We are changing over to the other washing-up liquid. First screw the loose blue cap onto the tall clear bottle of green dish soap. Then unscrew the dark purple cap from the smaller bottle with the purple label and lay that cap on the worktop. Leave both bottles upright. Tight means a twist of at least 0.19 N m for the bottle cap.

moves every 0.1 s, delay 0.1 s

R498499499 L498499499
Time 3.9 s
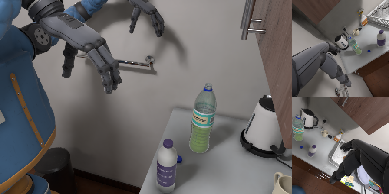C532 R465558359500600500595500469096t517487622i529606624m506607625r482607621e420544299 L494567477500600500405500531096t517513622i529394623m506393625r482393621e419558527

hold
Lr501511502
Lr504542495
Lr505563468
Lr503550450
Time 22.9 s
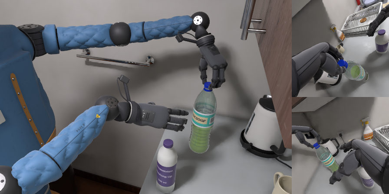C532 R513612403542551575587500451096t517487622i529606623m506607625r482607621e425596316 L552601432501600500448500586022t517473624i525434625m506435624r486457556e469567470

L497500499
L496498499
L493497498
R499500502 L488495496
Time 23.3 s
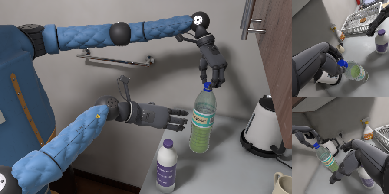C532 R513612403542551575587500451096t517487622i529606623m506607625r482607621e425596316 L552601432500600501448500586022t517473624i525434625m506434624r486457556e469567471

R501503505 L483493495
R503509510e503497512 L477492493
R506513514e505494518 L472492491
R508513517e504498524 L468492490
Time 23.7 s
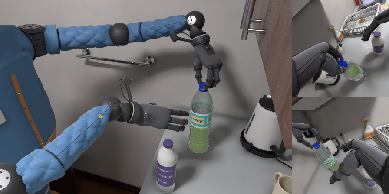C532 R514615405542552575587500451096t517487622i529606623m506607625r482607621e425596319 L546600431500600501448499586022t517473624i525434625m506434624r486457556e466570479

R508515518e502503528 L466491489
R508517518e500504530 L467494489
R508516517e499504531 L471497489
R508515516e498503532 L477499491
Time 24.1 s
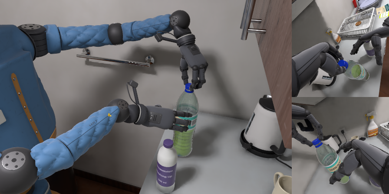C532 R519623414542551575587500452096t517487622i529606623m506607625r482607621e427596330 L532599426501600501448500586022t517473624i525434625m506434624r486457556e461573490

R507514515e498501531 L482499494
R504510511 L487499496
R501505506 L492499497
R500501502 L496499498
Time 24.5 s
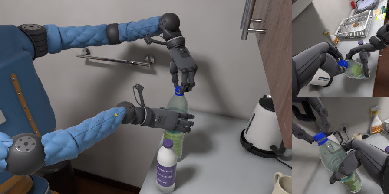C532 R523629421541551575588500452096t517487622i529606623m506607625r482607621e426597342 L524600424500600500448500586022t517473624i525434625m506434624r486457556e459574494

L498499499
hold
hold
L498496499
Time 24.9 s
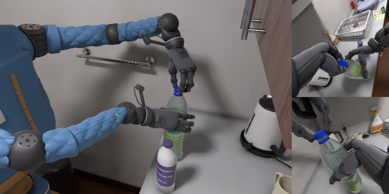C532 R523630421542551575587500451096t517487622i529606623m506607625r482607621e425597344 L524600424500600500449500586022t517473624i525434625m506434624r486457556e459574495

hold
hold
Lt502473490m500513495
hold
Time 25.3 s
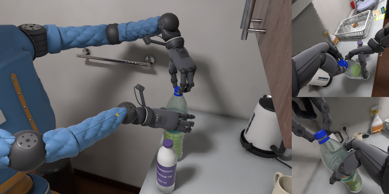C532 R523630421542551575587500451096t517487622i529606623m506607625r482607621e425597344 L524600424500600500449500586022t517473624i525434625m506434624r486457556e459574494

hold
hold
hold
Rt500503501i500497501m500497500r500497500 L498500500500498500500t502481494i499510497m500509496
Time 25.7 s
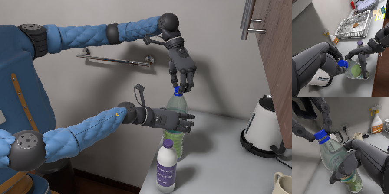C532 R523630421542551575587500451096t517487622i529606623m506607625r482607621e425597344 L524600423500600500449500586022t516473623i525434625m506434625r486457556e459574494

Rt500504501i500496501m500495500r500495500 L498501500500496500500t501494499i500503499m500503499
Rt500504501i500496501m500495500r500495500 L498501500500495500500t500501500i500499500m500499500
Rt500504501i499494500m500495500r500495500 L499501499500494500500t500501500i500499500m500499500
Rt500507500i499494500m500495500r500495500 L499501500501484500500t500501500i500498500m500498500
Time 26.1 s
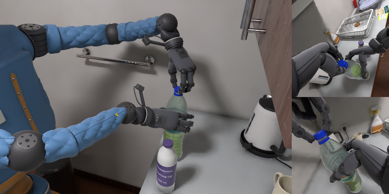C532 R523630421542551575587500451095t517491623i529602625m506603625r482602621e425597344 L524601423500600500444500583025t515475624i525433625m506433625r486457556e458574495

Rt500507500i500495500m500495500r500495500 L499500500501473500500t500501500i500498500m500498500
Rt499500500i500495500m500495500r500495500 L498499499500463500500t501506500i501494500m500494500r500501502
Rt500498500i500495500m500495500r500495500 L498499499500457500500t501510500i501487500m500488500r500502506
Ri500501500m500495500r500495500 L498498499501453500500t501510500r500503507
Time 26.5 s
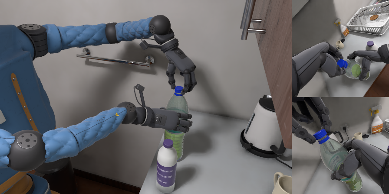C532 R523630421542551575587500451083t517496623i528595625m506596625r483596621e425597344 L524601424500600501417500556031t515477624i526429625m506429625r486457557e458574496

Ri500502500m500495500r500495500 L498498498501450500500t501506500i501495500m500494500r500501506
Rt501510502i500495501m500499500r500499500 L499498498500448499500m500499500r500500504
Rt501521503i499487501m500496500r500498500 L498498499500448500500r500500503
Rt501531501i499483500m500493500r500496500 L497499499501448501500e518490457
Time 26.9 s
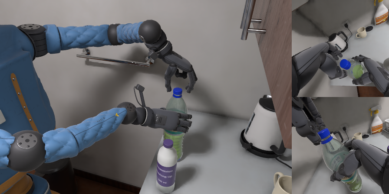C532 R523630421542551575587500451083t516494623i528594625m506593625r483592621e425597344 L524601424500600500401500485051t517486624i527420625m506419625r487460565e463573487

Rt501530501i499483500m500491500r500495500 L498499498501448500500e516475456
Rt501527500i499483500m500490499r500494500 L498498498501451500500e511462460
Rr500494500e500497504 L498498499501455500500e506458461
Ri499484500r500494500 L498497500501458500500
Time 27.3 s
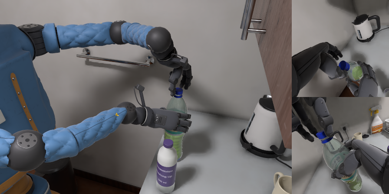C532 R523630421542551575587500451075t516500624i528591625m506593625r483592621e425597344 L524602423499600500440499420051t517487624i527420625m506420625r487460566e469563470

Rm500491500 L498497500500461500500
R498498499 L498496499500467500500
L498497499500482499500
hold
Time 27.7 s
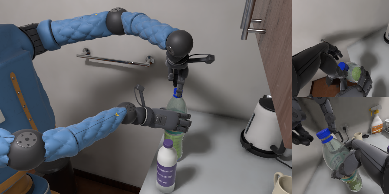C532 R523630421542551575587500451075t516500624i528590625m506592625r483591621e425597344 L524601424499600500495500400051t517487624i527420625m506420625r487460566e469551455

hold
hold
hold
hold
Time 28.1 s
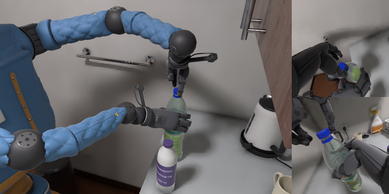C532 R523630421542551575587500451075t516500624i528590625m506592625r483591621e425597344 L524601424500600499500499400051t517487624i527420625m506420625r487460566e469550454

L499499499e500497493
R498498499 L499499499e500497493
hold
R498498499 L498498499500500500500
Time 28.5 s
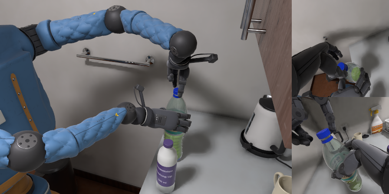C532 R523630421542551575587500451075t516500624i528590625m506592625r483591621e426597343 L524601423500600500499500400051t517487624i527420625m506420625r487460566e469549453

hold
Lt500499500i500501500m500502500
L497498495t500495500i500505500m500505500
L495498491m500505500
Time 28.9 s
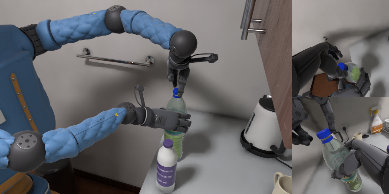C532 R523630421542551575587500451075t516500624i528590625m506592625r483591621e426597343 L524601423500600500499500400050t517487624i527420625m506420625r487460566e469549453

L495499492t500495500i500505500m500506500
Lt500496500i500505500m500506500
Lt500496500i500505500m500506500
Lt500496500i500505500m500506500
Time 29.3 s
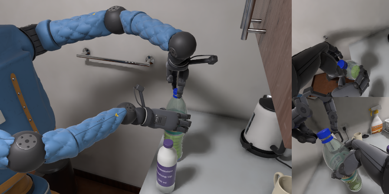C532 R523630421542551575587500451075t516500624i528590625m506592625r483591621e426597343 L523601421500600500499500400038t517481624i526426625m506427625r487460566e469549452

Lt500496500i499505500m500506500
L498498499t500495500i499505500m500506500
Lt500495500i499505500m500501500
Lt500500499i499506500m500500499
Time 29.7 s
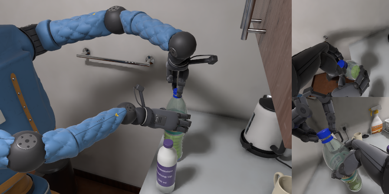C532 R523630421542551575587500451075t516500624i528590625m506592625r483591621e426597343 L523601421500600500499500400027t517477624i525433625m506434625r487460566e469549452

Lt500492498i500504499m500506498
Lt501483495i499508497m500511496r500500497
L498498499500509500500t502479495i499509497m500511496e499494502
L498498499500521500500r500500497
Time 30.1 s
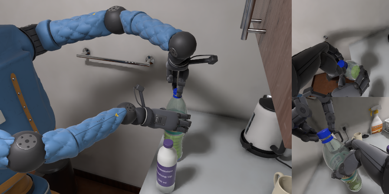C532 R523630421542551575587500451075t516500624i528590625m506592625r483591621e426597343 L523601421500600500499500400024t517476623i525435625m506435625r487460566e469549452

L498498500500533500500i499509497r500500497
L499498500500542500500r500500497e494492534
L498498500500547500500t502479494i499510497m500511496r500500497
L498498500500548500500t502476492i499512496m500513495r500500497e490496541
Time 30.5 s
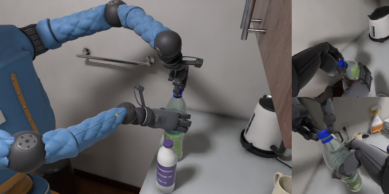C532 R523630421542551575587500451074t516500624i528590625m506592625r483591621e426597343 L523601421499600500454500411023t517475623i525435624m506435625r487460561e467545463

L498498499499548500500t502473491i499513496m500514494
L498499499499548500500r500499498
L499499500499548500500e486508539
L499499500500547500500r500499499
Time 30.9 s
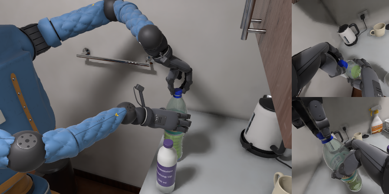C532 R523630421542551575587500451075t516500624i528590625m506592625r483591621e426597343 L523602421499600501406500466023t517475623i525435624m506436625r487459558e462545482

Rt501524500i499485500r500494501 L499499500500545500500
L499499500499542500500r500499499
L499498500499540501500
L499498500499537501500e497510508
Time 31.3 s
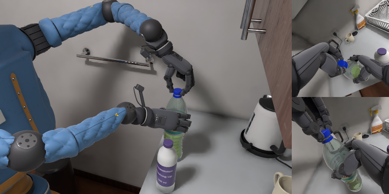C532 R523630421542551575587500451075t516500624i528590625m506592625r483591621e426597343 L523602421500600501406500534023t517475623i525435624m506436625r487458557e457550495

L500499500499536500500
L499498500499535500500
L499498500499534501500
L499498499499531501500
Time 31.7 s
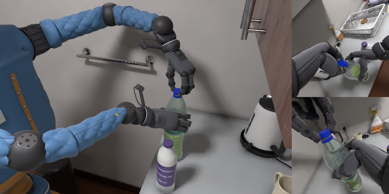C532 R523630421542552575587500451075t516500624i528590625m506592625r483591621e426597343 L523602421501600501439500579023t519474623i525435625m506436625r486458557e456555497

L499498499500526500500e510507486
L498498499500521500500
Ri500485500r499495500 L497498499500517500500t497474491i499515495m500511495r500499500
L497498499500512500500
